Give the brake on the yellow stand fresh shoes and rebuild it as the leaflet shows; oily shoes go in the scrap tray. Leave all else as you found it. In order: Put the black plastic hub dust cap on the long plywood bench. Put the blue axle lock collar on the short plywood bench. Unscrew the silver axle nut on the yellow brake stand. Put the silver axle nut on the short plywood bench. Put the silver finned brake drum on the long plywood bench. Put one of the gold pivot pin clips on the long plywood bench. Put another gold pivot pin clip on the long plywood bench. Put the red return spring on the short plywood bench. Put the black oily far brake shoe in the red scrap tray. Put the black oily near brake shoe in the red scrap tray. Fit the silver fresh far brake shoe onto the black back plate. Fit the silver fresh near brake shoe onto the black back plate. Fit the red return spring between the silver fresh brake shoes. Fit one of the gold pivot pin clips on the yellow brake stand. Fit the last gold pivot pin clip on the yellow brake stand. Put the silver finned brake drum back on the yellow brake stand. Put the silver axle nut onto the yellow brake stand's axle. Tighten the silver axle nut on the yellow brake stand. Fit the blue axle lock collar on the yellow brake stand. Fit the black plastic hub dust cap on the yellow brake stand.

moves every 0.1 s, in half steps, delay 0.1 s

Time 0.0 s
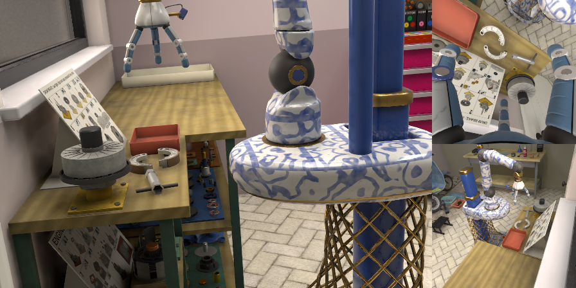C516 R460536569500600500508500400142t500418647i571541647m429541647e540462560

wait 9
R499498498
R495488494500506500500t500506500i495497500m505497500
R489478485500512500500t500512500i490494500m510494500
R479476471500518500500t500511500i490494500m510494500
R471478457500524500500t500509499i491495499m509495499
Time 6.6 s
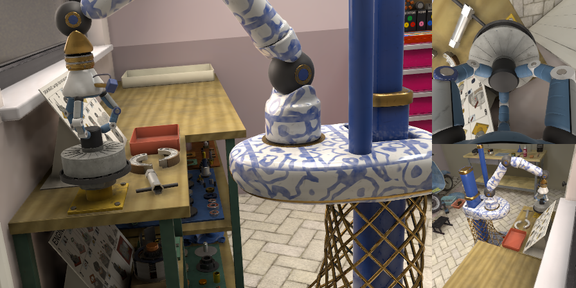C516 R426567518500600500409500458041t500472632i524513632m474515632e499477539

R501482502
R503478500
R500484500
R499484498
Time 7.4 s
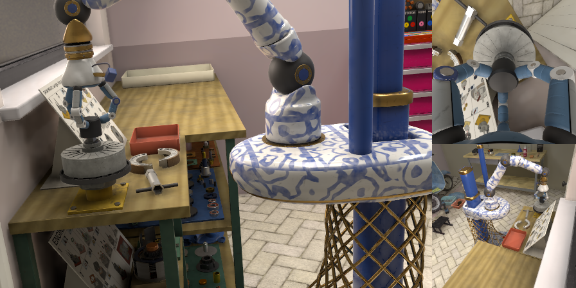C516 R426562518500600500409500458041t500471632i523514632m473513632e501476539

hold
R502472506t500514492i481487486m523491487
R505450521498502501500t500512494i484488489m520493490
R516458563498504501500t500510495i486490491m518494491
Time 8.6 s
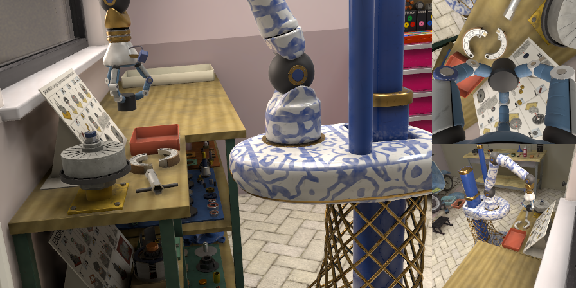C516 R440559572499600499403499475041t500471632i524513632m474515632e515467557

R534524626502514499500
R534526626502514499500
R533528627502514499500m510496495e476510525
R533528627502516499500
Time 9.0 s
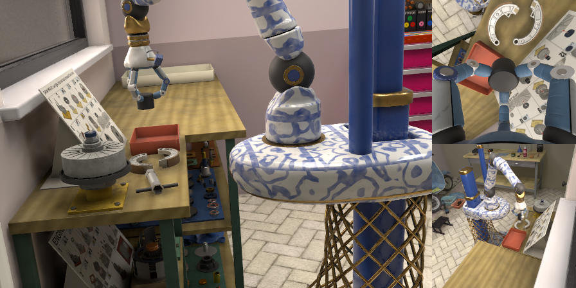C516 R447565599500600499401500485041t500471632i524513632m475515632e512468563

R533530624502516499500
R533534624501514502500
R530536624501514502500
R532538623502514499500
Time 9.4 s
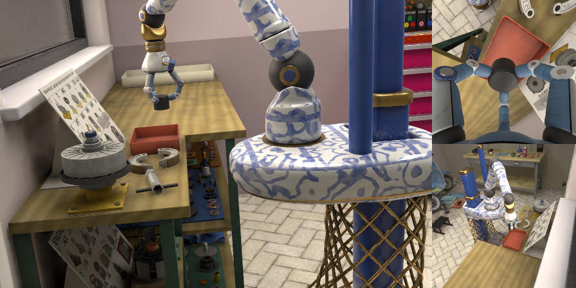C516 R454572626499600499400499496041t500471632i524513632m475515632e504473574

R532544623502512499500m509495496
R530550617503512500500
R529554612503512500500
R526564600503510500500
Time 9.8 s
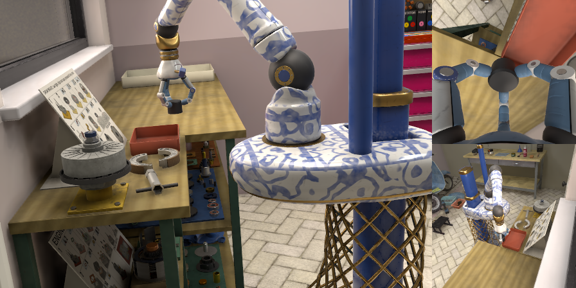C516 R461583652500600499400500505041t500471632i524513632m474514632e497483589

R520574582501508502500
R510568545
R501554514
R497532500i489495494
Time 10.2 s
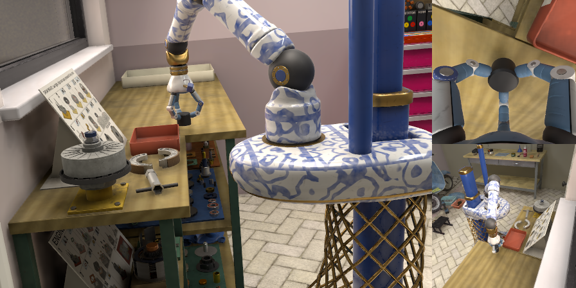C516 R464597663500600499400500509041t500471632i524513632m474514632e493493600

hold
hold
Rm510496496
hold
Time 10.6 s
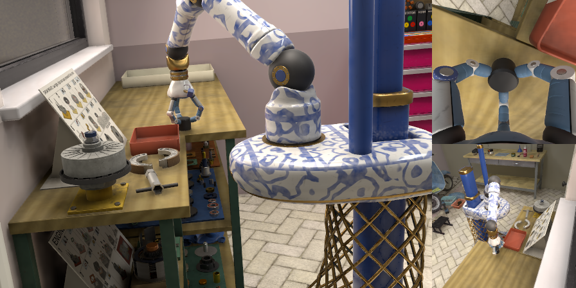C516 R464599663500600500400500509041t500471632i524513632m474514632e493493600

hold
R500502500
R500506500
R500508500
R500510500
R500510500
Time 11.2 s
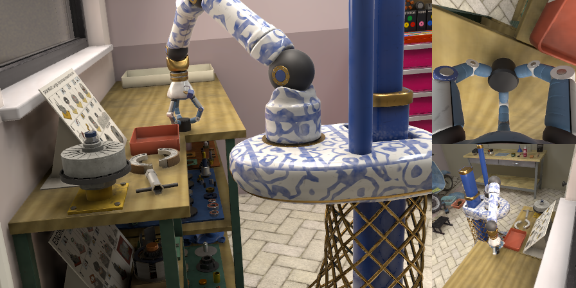C516 R464600663499600500400500509041t500471632i524513632m474514632e493494601

R500510500
R500498500
R500498500
hold
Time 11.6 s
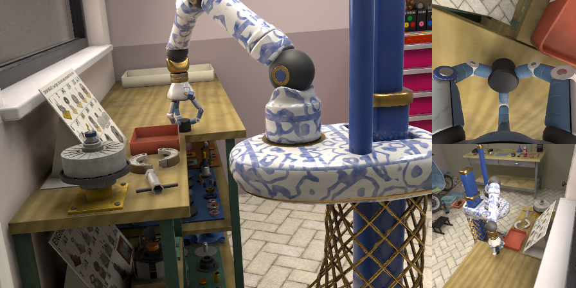C516 R464600663499600500400500509041t500471632i524513631m474514632e493494601

hold
hold
hold
R500500500500504500500t500503499i495497498m505498498
R500500500500508500500t500500499i499500500m501500500
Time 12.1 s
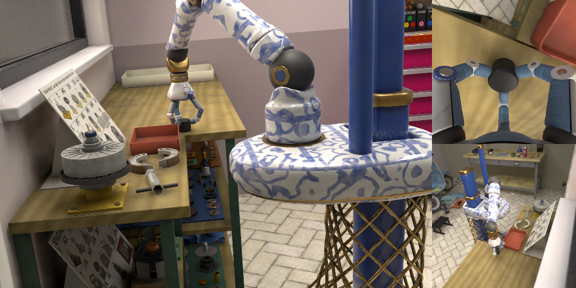C516 R464600663500600500400500509041t500471632i524513631m474514632e493494601

R500500500500510500500t500499500i501500500m499500500
R500500500500510500500t500498500i501501500m499501500
R500500500500510500500t500498501i501501500m498501502
R500494500500508500500t500498501i502501500m498501503
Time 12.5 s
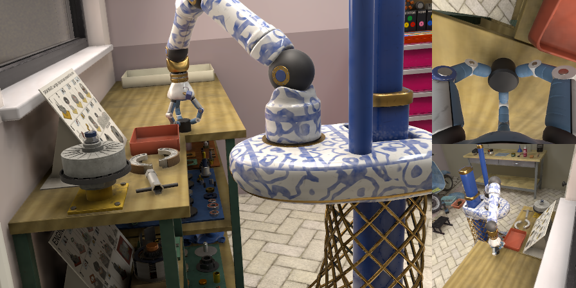C516 R464600663500600500401500517045t500469632i525514632m472515632e492494601

R502468499t500496504i505503504m496502505
R500440493500504500500m498502503
R491424467500508500500
R482420434500510500500t500499501i501501502
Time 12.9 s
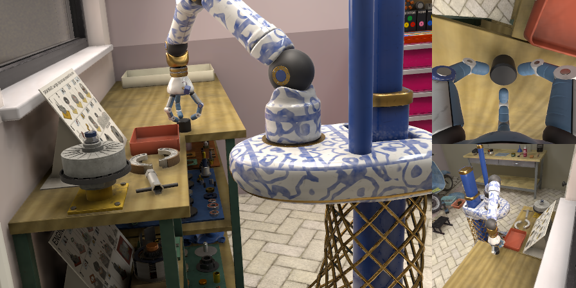C516 R464592662500600500402500521054t500465636i530517635m469518637e495488595

R475432404499514498500i501501501
R470448386499518498500
R466458379500522500500
R467464376500524500500
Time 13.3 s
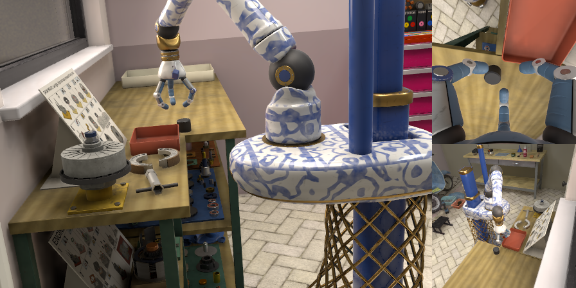C516 R458578641500600500405499532055t500464636i531517637m469518637e499477578

R466466371499524498500
R466470371497524500500
R466472371497526500500
R466474371497528500500
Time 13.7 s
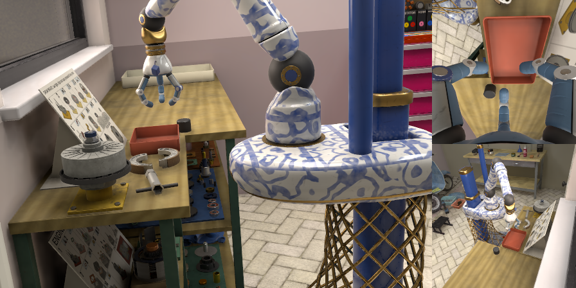C516 R451571613499600501413499549055t500464636i531518637m469518637e506470564

R466476374499528498500
R466476371500528500500
R467478373498528501500
R466480371498528501500
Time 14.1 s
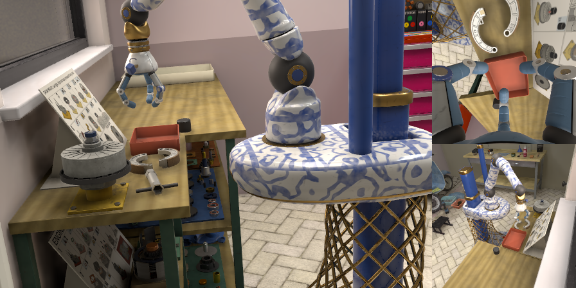C516 R444566586500600501425499566055t500464636i531518637m469518637e511468555

R465482373498526501500e500504456
R466482371497526500500
R466484374498524501500
R466486371498524501500
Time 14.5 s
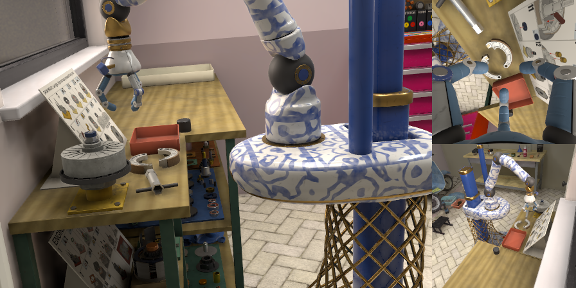C516 R436562558500600500439500580055t500464636i531518637m469518637e511469545

R466490371498522501500
R466494374498520501500
R466502379500518500500
R470512391498516501500
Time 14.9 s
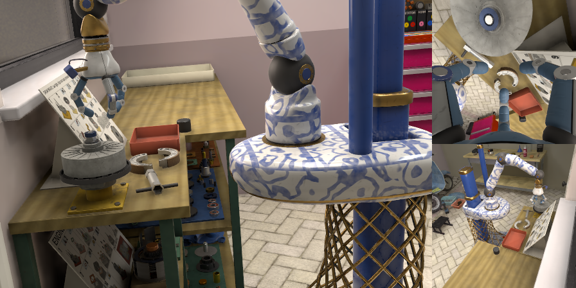C516 R429560530500600501453499588055t500464636i531518637m469518637e505474535

R482530431
R494544472498504501500
R498532497
hold
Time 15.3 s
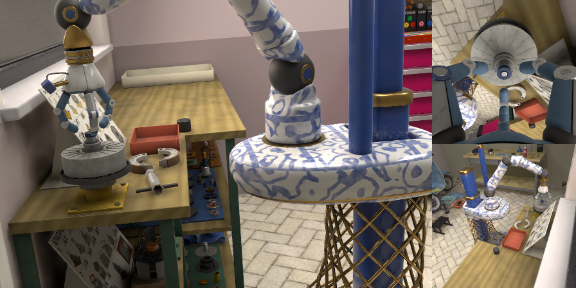C516 R426567518500600500459500591055t500464636i531518637m469518637e502478530

hold
hold
hold
hold
Rt500506496i496498496m504497496
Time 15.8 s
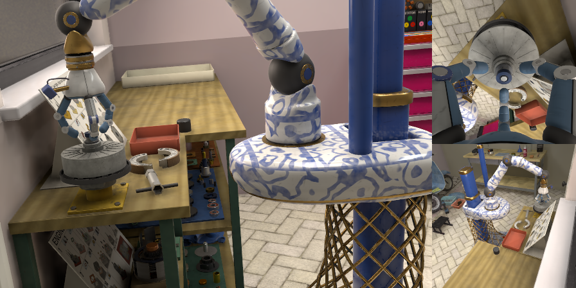C516 R425567518500600500459500591055t500464636i531518637m469518637e502478530

hold
Ri496498497m504498496
Ri496498499m504498499
Ri496498500
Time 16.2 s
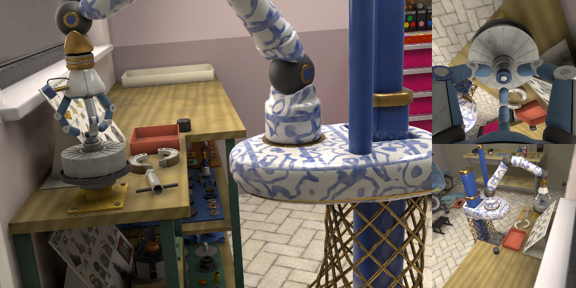C516 R425567518500600500459500591045t500470632i526515633m473515633e502478530

Ri495497500m504497500
Rt500501501i495497500m505497500
Rt500502501i495497500m505497500
Rt500504500i495497500m505498500
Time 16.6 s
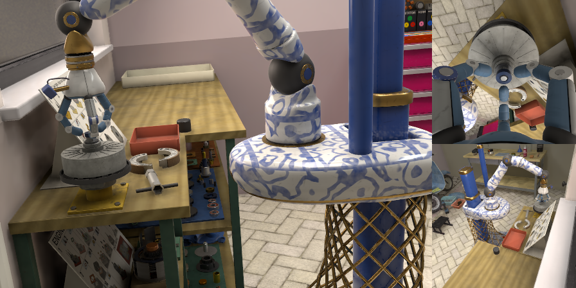C516 R425567518500600500459500591036t500471633i521512633m479512633e502478530

Rt500506500i495497500m505498500
Ri495497500m505497500
Rt500504500i495497500m505497500
Rt500504500i499499500m505497500
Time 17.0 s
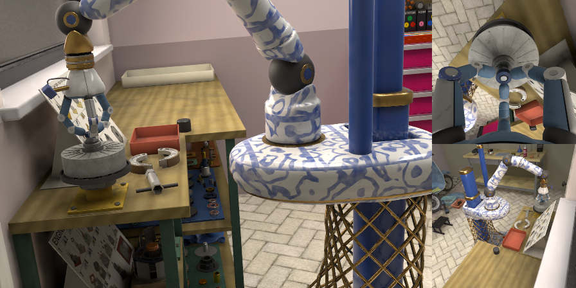C516 R425567518500600500459500591024t500477633i516509633m484509633e502478530

Rt500505499i500500499m500500499
Rt500505500m500500499
Rt500500499i498499499m502499499
Rt500506496i488493493m512493493
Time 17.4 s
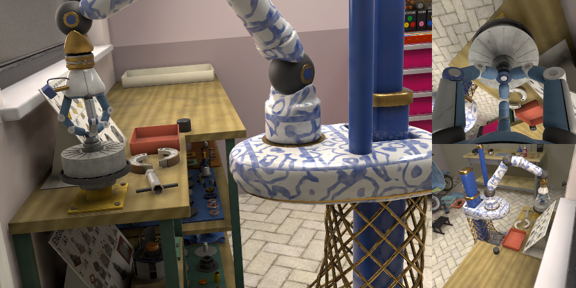C516 R425567518500600500459500591022t500481633i516510633m484509633e502478530

Rt500513491i479488484m521488484
Rt500518487i475486477m525485476
R502500499m525486477
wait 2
R502492499
R502486499
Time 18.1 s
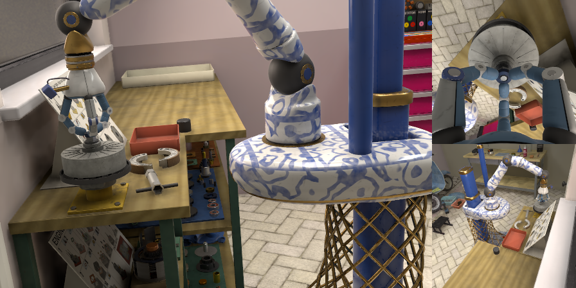C516 R425567518500600500459500591019t500482632i515508633m486508633e502478530

R500480500
R500482500
R500484500
R500484500
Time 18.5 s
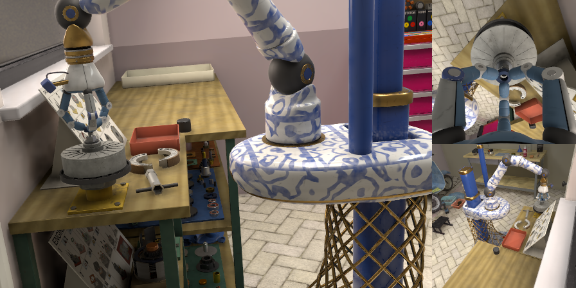C516 R426563518500600500458500591019t500482632i516508633m486509633e503477530

R500490500
R500496500
hold
hold
R522488496t500516489i476488479m523487479
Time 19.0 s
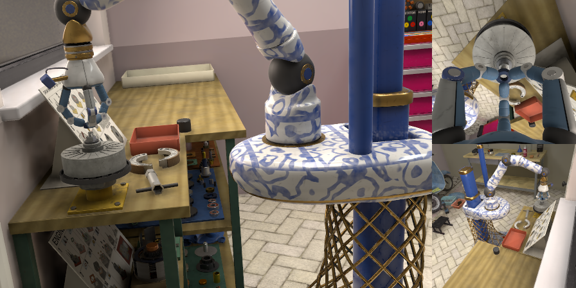C516 R426562518500600500459500591019t500482632i516508633m486509633e503477531

R550480491t500513491i479490483m520489483
R583500482t500511493i481491486m518490486
R605534478t500510493i482492487m516491487
R613562475t500509495i484493489m515492489
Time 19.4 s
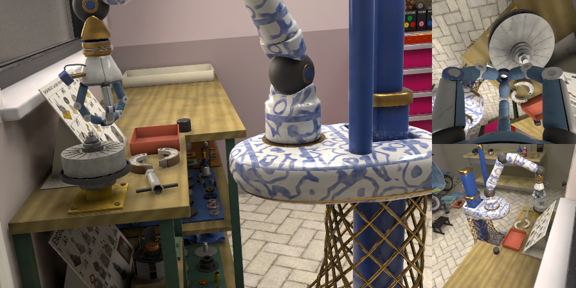C516 R442563515499600500458500591019t500481632i515508633m486508633e515470534

R611578476t500508495i485494489m514492489
R598592478t500507495i485494490m514493490
R583604482i486495491
R562610487499500498500t500507496m513493491
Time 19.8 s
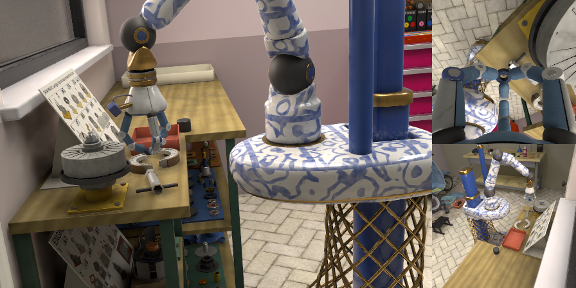C516 R463583510499600500459499591019t500481632i515508633m486508633e521468534

R540608493m513494491
R519590496t500506496
R506562498
R500532500
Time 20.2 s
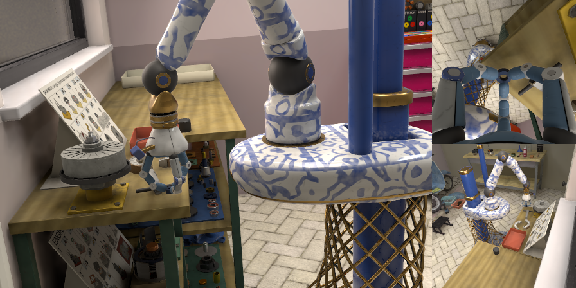C516 R469603509500600500459500591019t500481632i515508633m486508633e513474525

R498510501
hold
hold
R500500500
R500506500
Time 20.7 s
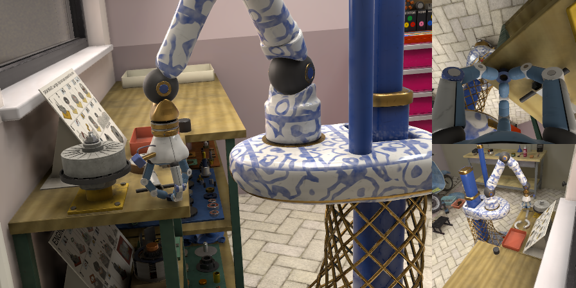C516 R468604509500600500459500591019t500481632i515508633m486508633e512475525

R500510500t500506497i487496492
R500510500
R500500500
hold
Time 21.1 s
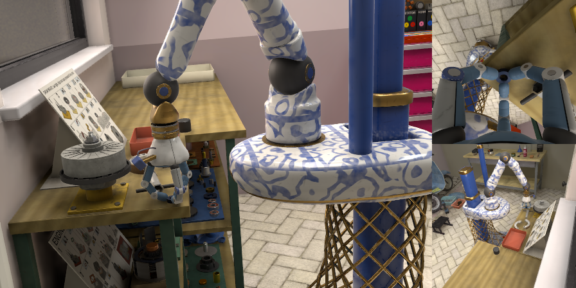C516 R469606509500600500459500591019t500481632i515508633m486508633e512475524

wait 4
Rm512495492
R500500500500502500500t500503499i493498497m506497497
R500500500500506500500t500499500i499500500m501500500
R500500500500510500500i501500500m499500500
R500500500500510500500t500498500i502501500m498501500
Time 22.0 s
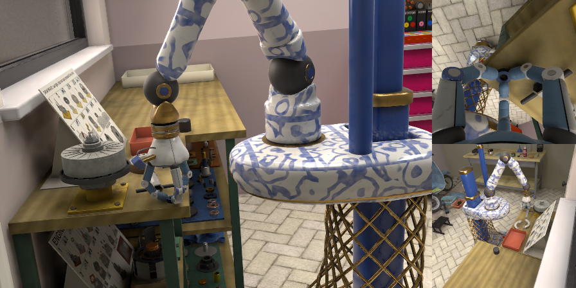C516 R468605509500600500461500592021t500480632i516508633m485508633e512475524

R500500500500510500500t500498500i502501500
R501496502500510500500t500496500i503502500m497502500
R501472502500508500500t500495500i505503500m494504500
R498444501500510500500t500498500i504503499m495503499
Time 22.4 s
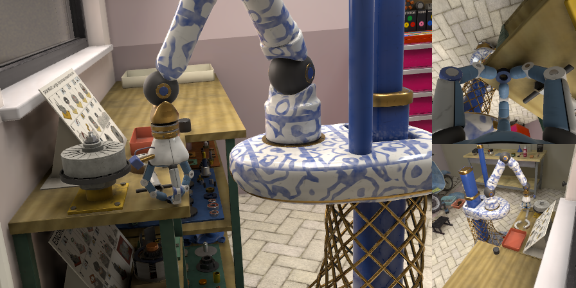C516 R469604509500600500468500595027t500477632i518510633m483510633e514474525

R487418502500524500500i502502499m497502499
R470400507500542500500
R451398511500556500500
R433402514502566499500
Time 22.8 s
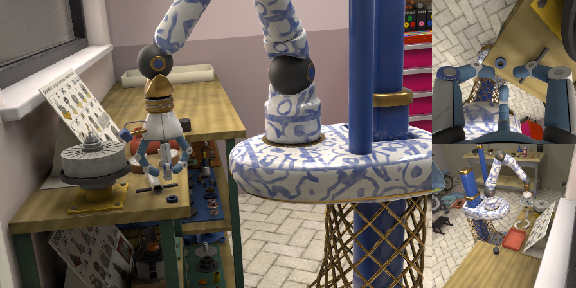C516 R464586510500600499490501600033t500476632i521512632m479512632e522469532

R416410517502572499500
R406422521500572500500
R398434522500572500500
R393450523500566500500
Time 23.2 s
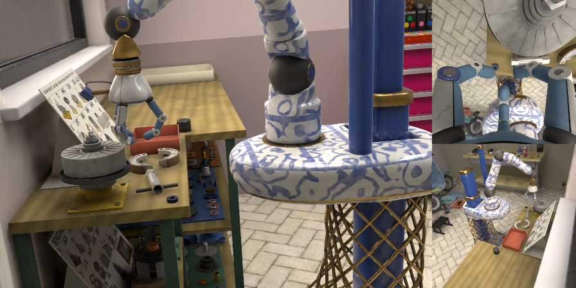C516 R446567513500600499542501591033t500476632i521512632m479512632e516471529

R398478522501556502500
R410506518501544502500
R447532511501524502500
R481544504
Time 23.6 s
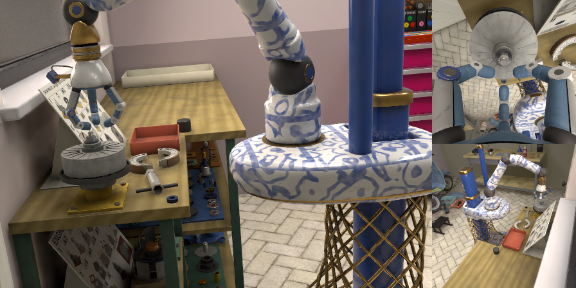C516 R426564518500600500572500569033t500476632i521512632m479512632e503480523

R498530501
R500512500
R500502500500500500500
hold
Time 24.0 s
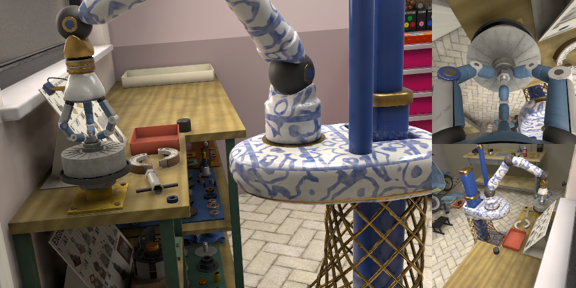C516 R426570518500600500573500568033t500476632i521512632m479512632e502481523

hold
R500498500500508500500t500504500i498499500m502499500
R499498498500516500500t500506500i496498500m504498500
R499500498500514500500
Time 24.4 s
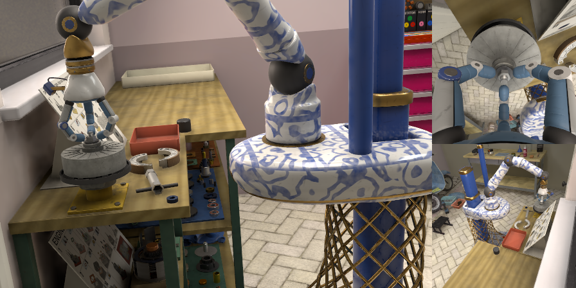C516 R425570518500600500577500564029t500479632i520511632m480512632e502481522

Rt500504500i496498500m504498500
R501500502500502500500t500503500i496498500m504498500
Rt500503500i496498500m504498500
Rt500503500i496498500m504497500
